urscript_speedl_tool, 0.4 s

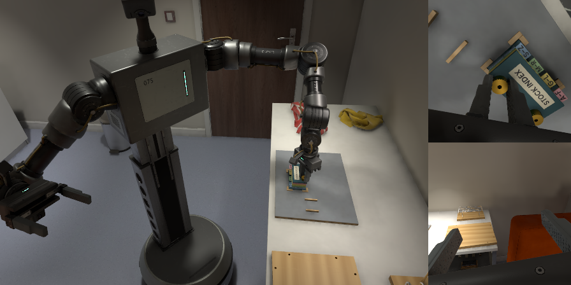R -349 474 413, 93 7 -36, -33 -27 -91, 110. L 311 856 881, 0 100 0, -40 0 91, 21. Base. Camera 1778, -4 60 80, 100 7 0

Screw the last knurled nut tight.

speedl(in_tool([0.000, 0.000, 0.000, 0.00, 0.00, 0.00]), a=5) # right
rq_move(0) # right
speedl(in_tool([0.000, -0.001, 0.000, 0.00, 0.00, 0.13]), a=5) # left
rq_move(173) # left
set_base([0.000, 0.000, 0.000])
